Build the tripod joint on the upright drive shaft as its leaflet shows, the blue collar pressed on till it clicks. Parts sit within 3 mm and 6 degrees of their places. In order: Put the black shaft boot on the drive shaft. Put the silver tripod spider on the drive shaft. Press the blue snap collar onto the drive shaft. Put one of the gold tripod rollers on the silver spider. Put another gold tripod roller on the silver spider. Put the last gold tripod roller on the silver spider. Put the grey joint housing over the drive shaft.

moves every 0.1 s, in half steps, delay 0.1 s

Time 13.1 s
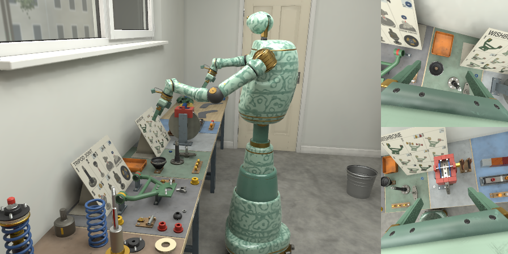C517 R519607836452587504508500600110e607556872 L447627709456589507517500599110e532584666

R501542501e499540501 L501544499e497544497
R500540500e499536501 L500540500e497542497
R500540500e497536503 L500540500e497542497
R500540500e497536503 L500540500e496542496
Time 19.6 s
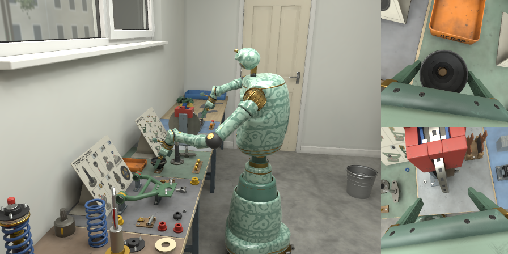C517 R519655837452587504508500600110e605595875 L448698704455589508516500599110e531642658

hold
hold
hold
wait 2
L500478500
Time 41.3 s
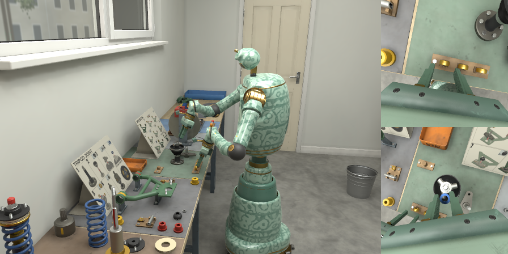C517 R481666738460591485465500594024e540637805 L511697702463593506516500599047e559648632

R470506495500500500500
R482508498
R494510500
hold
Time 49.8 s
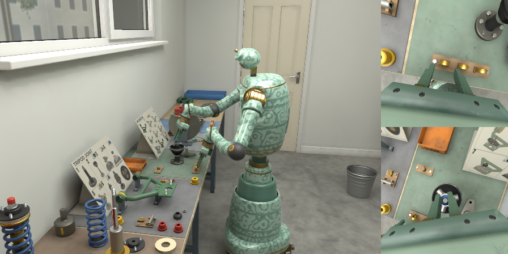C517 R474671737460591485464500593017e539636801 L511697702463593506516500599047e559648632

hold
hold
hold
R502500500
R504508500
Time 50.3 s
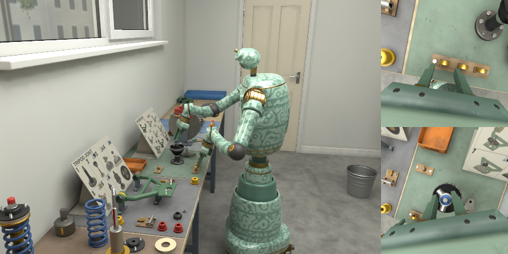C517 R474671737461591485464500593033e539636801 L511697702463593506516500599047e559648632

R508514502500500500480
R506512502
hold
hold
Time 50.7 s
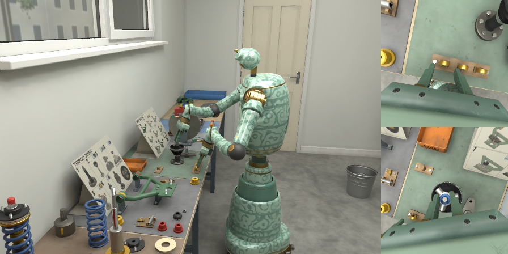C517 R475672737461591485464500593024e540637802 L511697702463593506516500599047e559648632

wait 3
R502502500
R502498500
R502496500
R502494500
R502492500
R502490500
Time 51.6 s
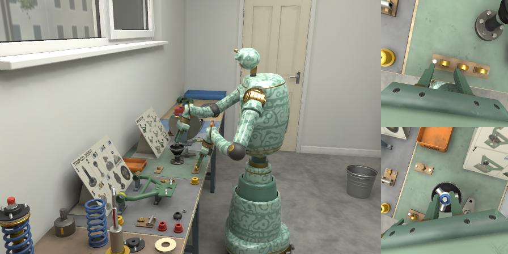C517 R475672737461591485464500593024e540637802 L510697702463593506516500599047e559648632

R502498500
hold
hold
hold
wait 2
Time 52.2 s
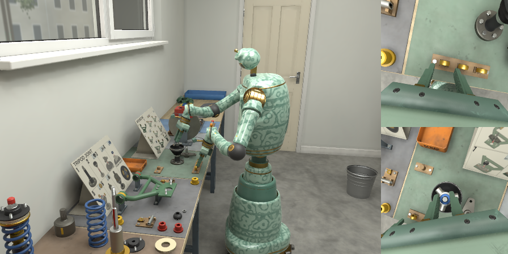C517 R475672737461591485464500593024e540637802 L511697702463593506516500599047e559648632

L494510502
L488522502
L484530504500500498500
L484530504
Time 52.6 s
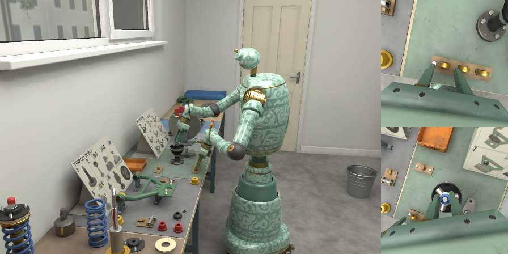C517 R475672737461591485464500593024e540637802 L508701702464593506516500599047e558649633

L486522504
L492512500
hold
L500500500
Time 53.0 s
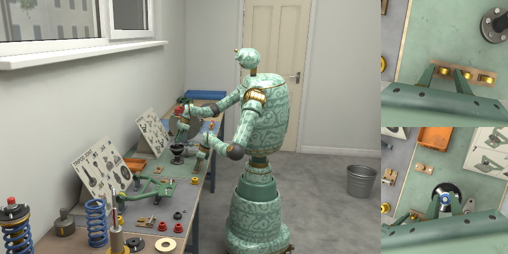C517 R475672737461591485464500593024e540637802 L506704702464593506516500599047e558649634

hold
L500498500500500500469
hold
hold
L502500500
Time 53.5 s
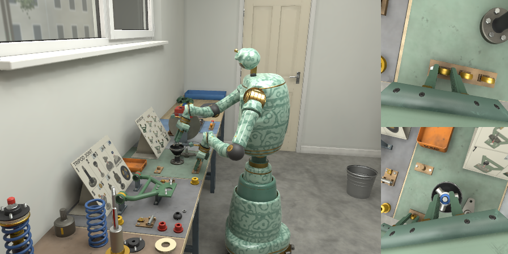C517 R475672737461591485464500593024e540637802 L506704702464593506516500599029e558649634

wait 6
R502498500500500500516
hold
hold
hold
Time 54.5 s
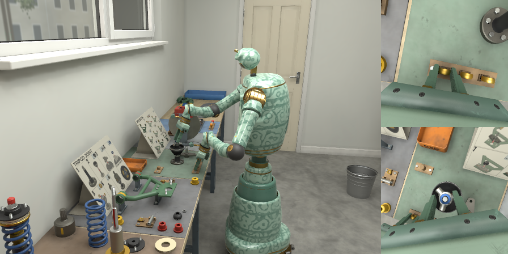C517 R475672737461591485464500593040e540637802 L506704702464593506516500599029e558649634

R502490500 L502488500
R502470502 L502468500
R504460518 L494448512
R507462546500500502500 L479436534500500502500
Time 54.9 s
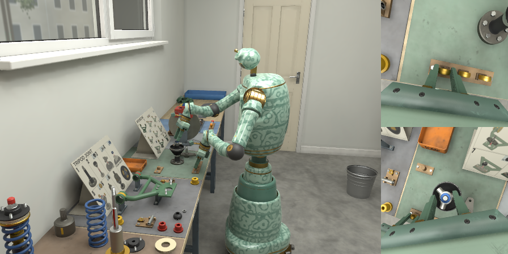C517 R475668738461591485464500593040e539636802 L506700702464593506516500599029e557649634

R512474574 L467434557
R516482594498500502500 L459436571500500504500
R516486602498502502500 L452436577500500506500
R516488602500502504500e538506585 L452436579502500506500e446504587
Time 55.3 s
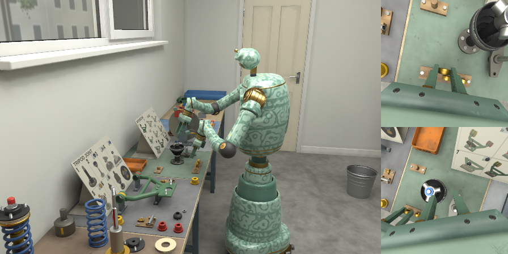C517 R477663754459590484465500593040e541636814 L499687714462592506516500599029e549650644

R516488600500500504500e542504581 L454438579502500504500e450498589
R518488602e546498581 L454438579502500504500
R518488604500500502500e548492579 L463456565500500506500
R518488602498502502500 L475488543
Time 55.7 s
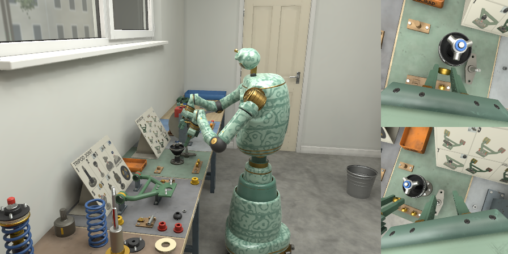C517 R481660775457589484465500594040e550636832 L489674731460591507516500599029e538649662

R516490590498502502500 L488512522
R512490574500500502500 L496514508
R509492552500500502500 L500510500
R505494532
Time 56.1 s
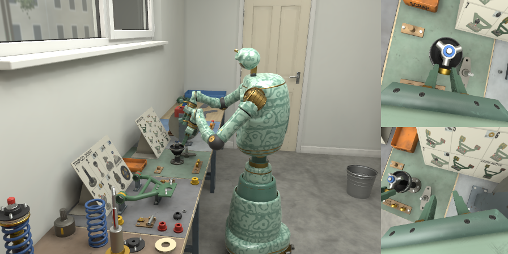C517 R484658793455588483465500594040e559633846 L486676735458591507516500599029e535648668

R502498514
hold
hold
hold
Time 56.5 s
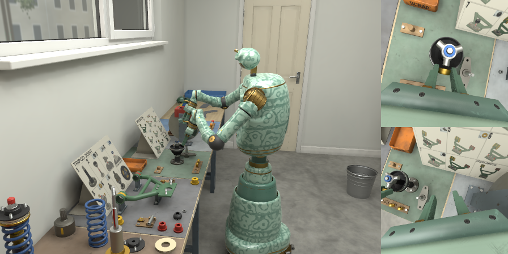C517 R484658796455588483466500594040e562632849 L486676735458591507516500599029e535648668

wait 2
L498500500
L494502502502500500500
L492500504
L490500504
L490498502
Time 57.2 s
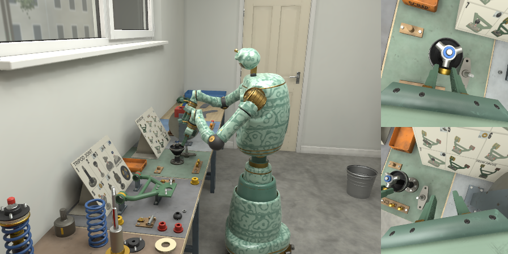C517 R484658796455588483466500594040e562632849 L485677735458591507516499599029e535648668

L490500502
L488500502
L490500502
L490498502
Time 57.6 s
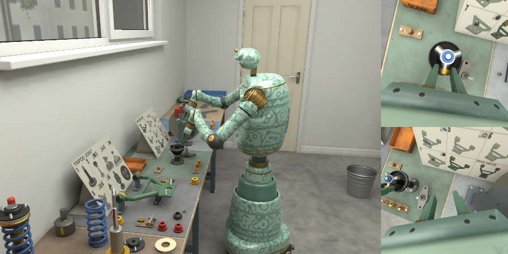C517 R484658795455588483466500594040e562632849 L483677736458591507516499599029e534647669

L490498502
L488500502
L490500502
R500500500 L488500502
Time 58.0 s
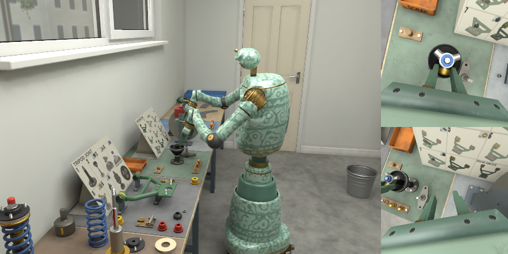C517 R484658795455587483466500594040e562632849 L481677736459591507516499599029e533646669

L498500500500500500500
hold
hold
hold
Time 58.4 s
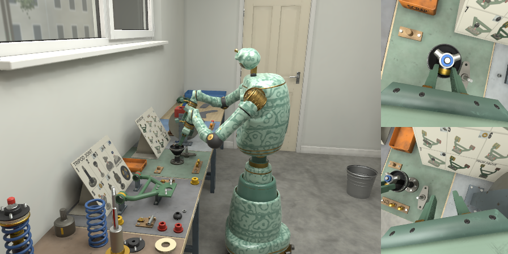C517 R484658795455588483466500594040e562632849 L481677736460591507516499599029e533646669

hold
L500500500500500500500
hold
hold
hold
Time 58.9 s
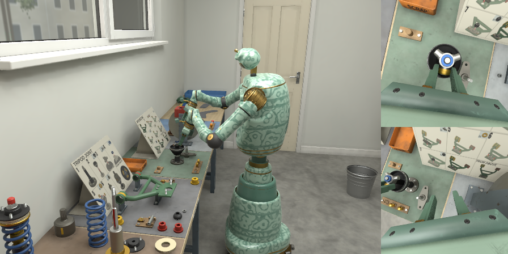C517 R484658796455588483466500594040e562632849 L481677736460591507516499599029e533646669

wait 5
L500500500500500500517
hold
hold
L502498500
L502492500
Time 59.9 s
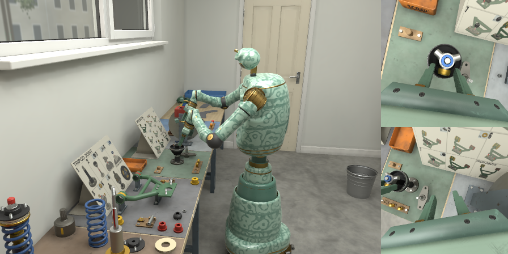C517 R484658796455588483466500594040e562632849 L481677736460591507516500599046e533646669

L500474500
L504460496
L520466486
L541488473
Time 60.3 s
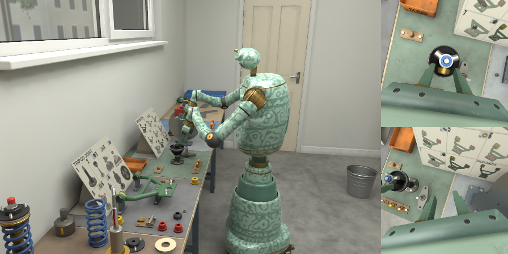C517 R484658796455588483466500594040e562632849 L482671735460591507516499599046e532645669

L563522459500500498500
L575548452498500496500
L581560448e561532437
L581562448498500496500e565528435
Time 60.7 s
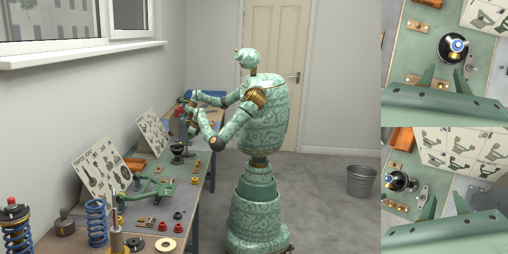C517 R484658795455588483466500594040e562632849 L493675728460592507516499599046e538649661

L581560446
L573560452
L551560467500500498500
L526556483
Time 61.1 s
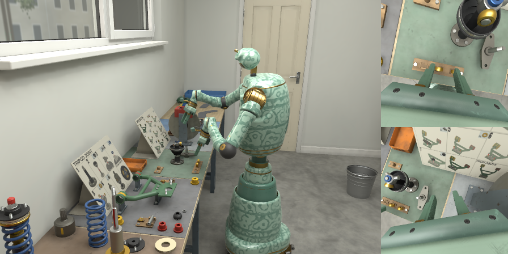C517 R484658795455588483466500594040e562632849 L511689717462592507516500599046e553653645

L508538494
L502520500
hold
L502502500
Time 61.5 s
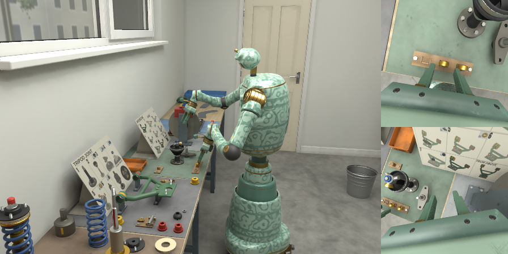C517 R484658796455588483466500594040e562632849 L512696716462592506516500599046e555654644

hold
hold
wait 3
L494510500500498498500
L488522502
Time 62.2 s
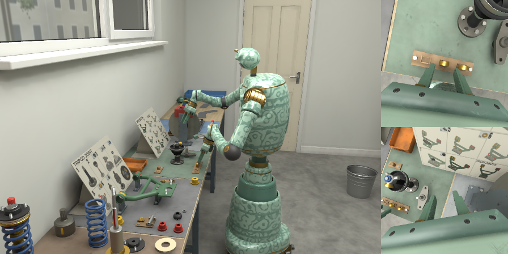C517 R484658795455588483466500594040e562632849 L512697716463593507516500599046e555654644

L484530502498500498500
L484530502
L488522500
L494514500
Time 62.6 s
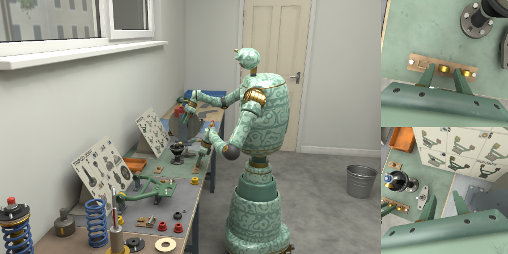C517 R484658795455588483466500594040e562632849 L509703716464593506516500599046e553654645

hold
hold
hold
L500500500500500500470
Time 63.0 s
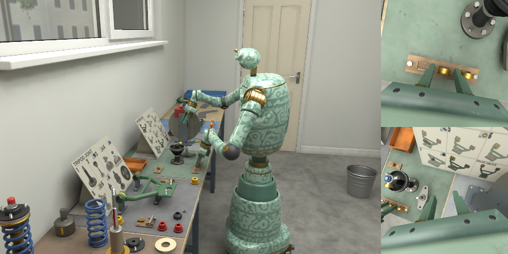C517 R484658795455588483466500594040e562632849 L509704716464593506516500599046e553654645

hold
hold
hold
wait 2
L500476500
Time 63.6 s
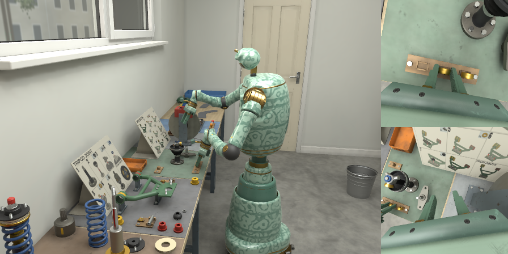C517 R484658795455588483466500594040e562632849 L508704716464593506516500599029e553654645

L498452500500496500500
L490434508500484500500
L482428516498474500500
L476428521498466502500e483518570
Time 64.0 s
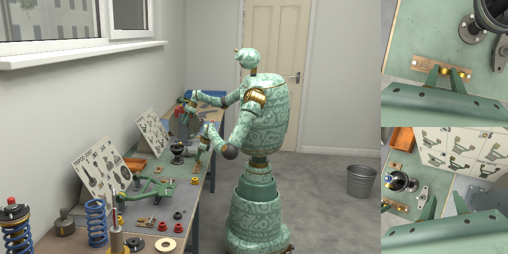C517 R484658795455588483466500594040e562632849 L506692717464593502506500600029e551654650

L474434523498462502500e488520582
L471440525498460502500e490518592
L469442529498460502500e494516600
L469450533500464504500e470494581
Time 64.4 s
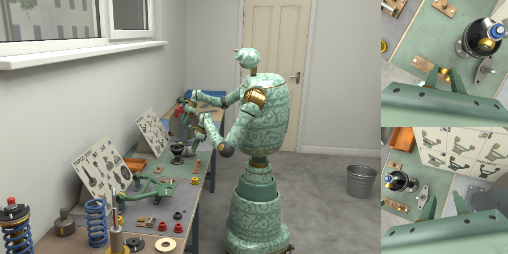C517 R484658795455588483466500594040e562632849 L501681722463593492482501598029e549657663

L469456533498466504500e411444530
L465460531498464502500e378406505
L459462529498460502500e386392514
L459464535500460500500e409396532
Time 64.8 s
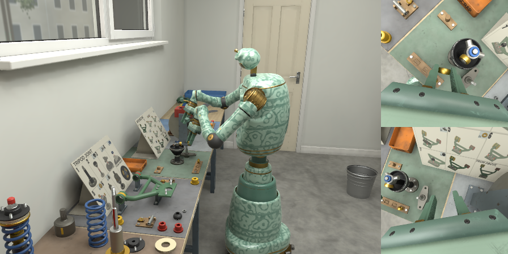C517 R484658795455588483466500594040e562632849 L494672729464592482457501590029e534648673

L459462539500460502500e429402547
L459464541500460502500e445408555
L459466541500462502500e459412561
L465480535500468502500e477436554
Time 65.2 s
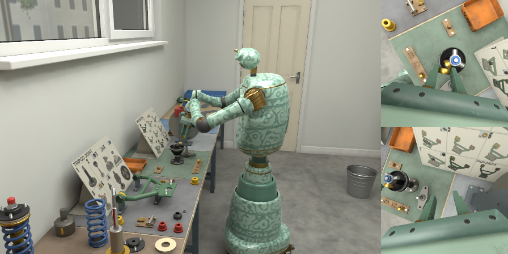C517 R484658796455588483466500594040e562632849 L485665737470591471433501574029e518627682

L473500527500476502500e491464542
L486516516500486502500e499488526
L494518506502494502500
L500510500
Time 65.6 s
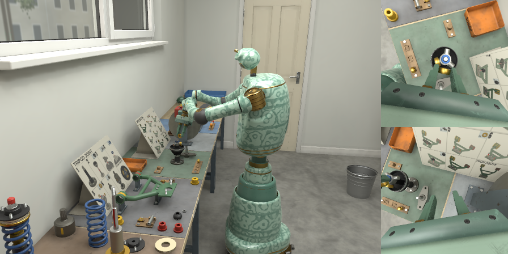C517 R484658796455588483466500594040e562632849 L480666742474591467422501563029e515618692

L502504498
hold
hold
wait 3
L490500486
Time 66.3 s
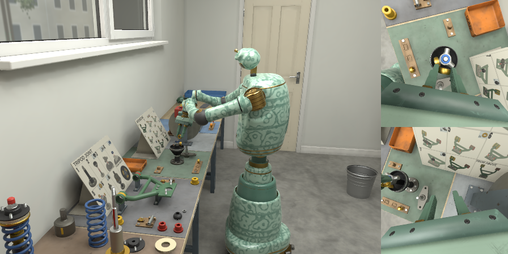C517 R484658796455588483466500594040e562632849 L480666742474591467422500563029e515619691

L477502472
L463504453500502500500
L455508443
L457516447
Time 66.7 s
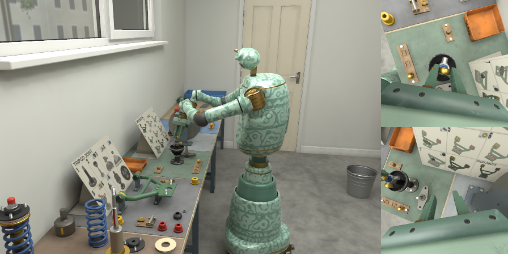C517 R484658796455588483466500594040e562632849 L475667735474591467423500563029e515620687

L465524457
L481534476
L494540490
L500530498
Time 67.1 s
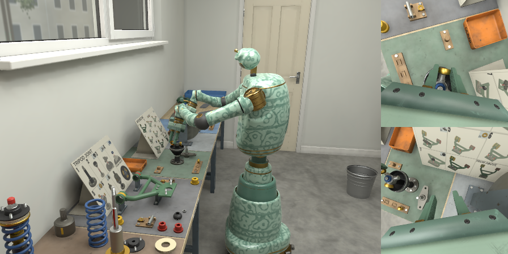C517 R484658795455588483466500594040e562632849 L468674728474591467423501563029e516624682

L502516500
hold
L502500500
hold
hold
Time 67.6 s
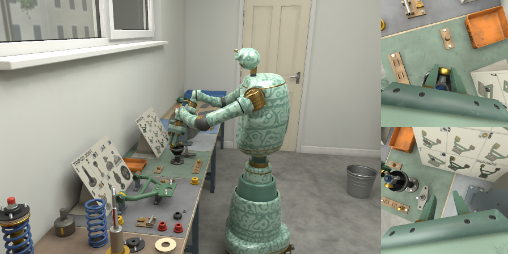C517 R484658796455588483466500594040e562632849 L469676728473591467423500563029e517625682

hold
L502498502
L504498504
L508498506
L508500508
L508500508
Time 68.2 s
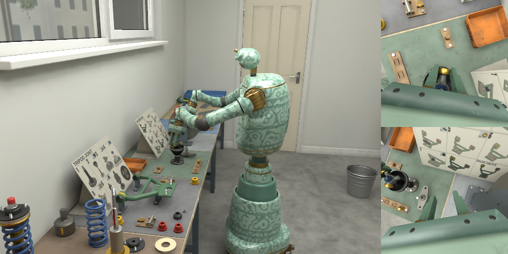C517 R484658796455588483466500594040e562632849 L469676728473591467423500563029e517625682

L508498508
L510500510
L512500512
L508500508
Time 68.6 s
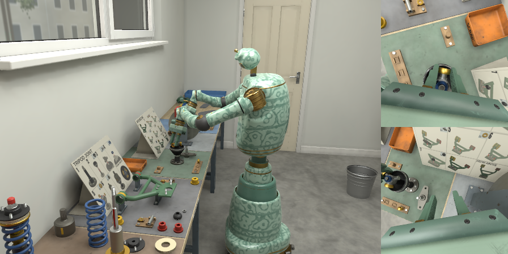C517 R484658795455588483466500594040e562632849 L471676730473591467423500563029e517625683

L506500508
L506500508
L508500508
hold
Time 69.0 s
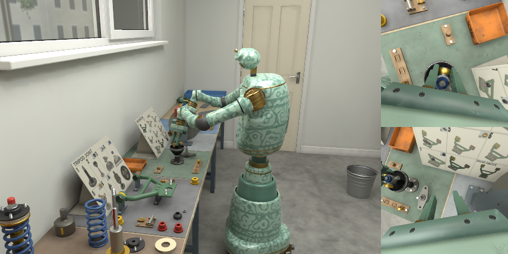C517 R484658795455588483466500594040e562632849 L472676731473590467423500563029e517625685

L508500508
L508500508502502498500
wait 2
L502498500500500500500
hold
L502498502
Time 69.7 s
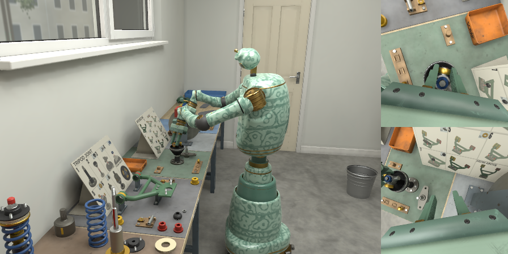C517 R484658795455588483466500594040e562632849 L472676731473590466422500563029e517625685

hold
L502498500500500500500
hold
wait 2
L500498500500500500517
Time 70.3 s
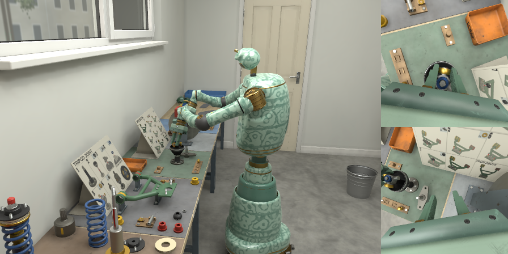C517 R484658796455588483466500594040e562632849 L472676731473590466422500563029e517625685

hold
hold
hold
L502496500
L506478504502502498500
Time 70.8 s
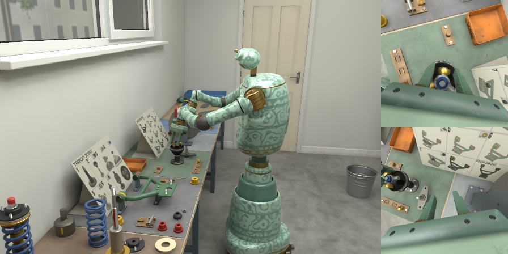C517 R484658796455588483466500594040e562632849 L472676731473590466422500563046e517625685

L510458506504504498500
L522446502502510498500
L536448497500518498500
L548462495500528498500
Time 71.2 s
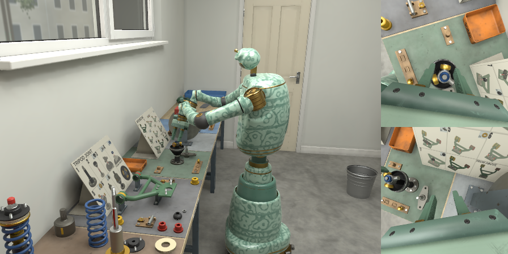C517 R484658796455588483466500594040e562632849 L476666732471591470428500569046e515621681

L556484493500534498500
L558502495500536498500
L556516495502536498500
L554530497502538496500
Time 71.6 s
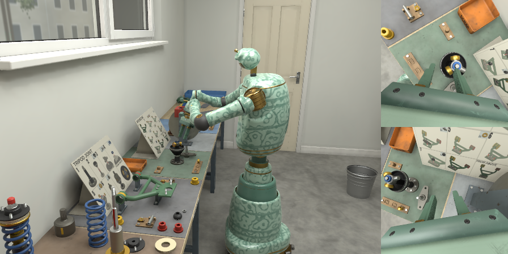C517 R484658795455588483466500594040e562632849 L486665731466591477444500583046e515621674

L552536497500538496500e529550471
L552540497500536498500
L552542497502536498500
L550542499502536498500
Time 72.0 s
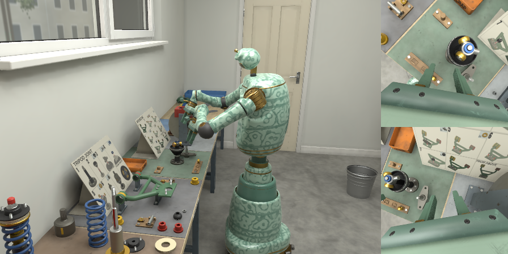C517 R484658796455588483466500594040e562632849 L498674731462592489472500596046e522633666

L550542497500536498500
L550542497500536498500
L552542497502536498500
L552544497502536498500
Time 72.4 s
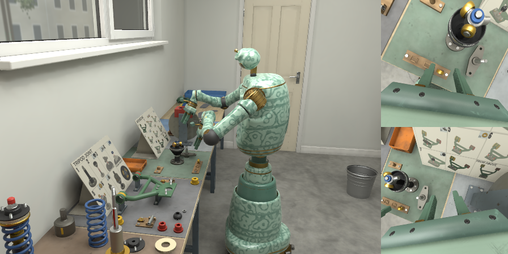C517 R484658796455588483466500594040e562632849 L507682730462593498495500600046e527639661

L548544499502534498500
L534550499502524498500
L520550500500514500500
L510538500500506500500
